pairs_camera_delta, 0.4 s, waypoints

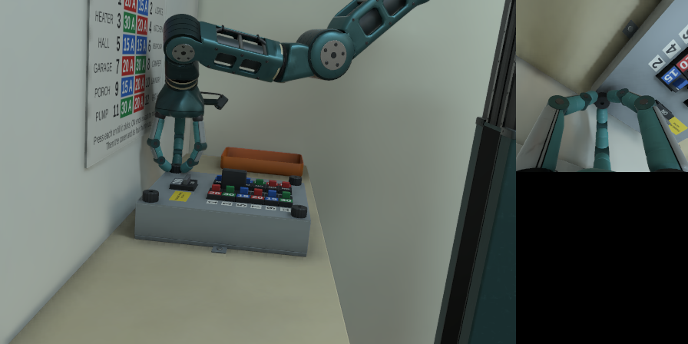R -157 -17 985, -10 97 23, 11 24 -97, 19, tips 0 -16 152, 16 9 152, -17 10 152. Base. Camera 300, 10 -97 -23

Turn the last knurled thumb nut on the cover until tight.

position x=-2 y=+0 z=-1 rotation rx=-0.1 ry=+1.0 rz=+0.2 grip=+10 thumb thumb_x=+0 thumb_y=-7 thumb_z=-1 index index_x=+5 index_y=+3 index_z=-1 middle middle_x=-6 middle_y=+3 middle_z=+0 | base forward=+0 left=+0 turn_left=+0.0
